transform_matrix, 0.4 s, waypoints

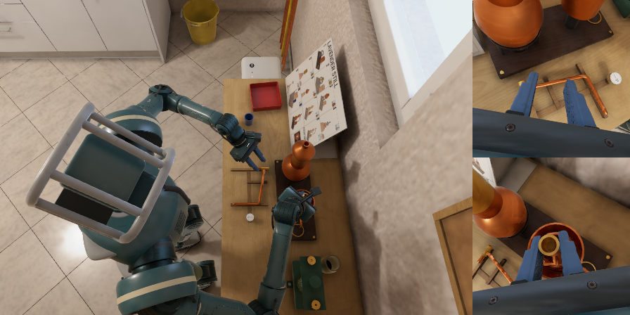R 534 -50 191, 55 31 -78, 48 -87 0, 21. L 432 133 144, 42 -52 -75, -78 -62 0, 35. Base. Camera 225 -287 1233, 11 39 -91, 96 -29 -1
right matrix: 0.679 0.484 0.552 0.534 0.374 -0.875 0.307 -0.050 0.632 -0.003 -0.775 0.191; gripper: 0.021
left matrix: 0.463 -0.783 0.416 0.432 -0.586 -0.622 -0.519 0.133 0.665 -0.003 -0.747 0.144; gripper: 0.035
base: 0.000 0.000 0.000

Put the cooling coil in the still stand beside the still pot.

right matrix: 0.679 0.483 0.552 0.534 0.374 -0.875 0.307 -0.050 0.631 -0.002 -0.775 0.190; gripper: 0.034
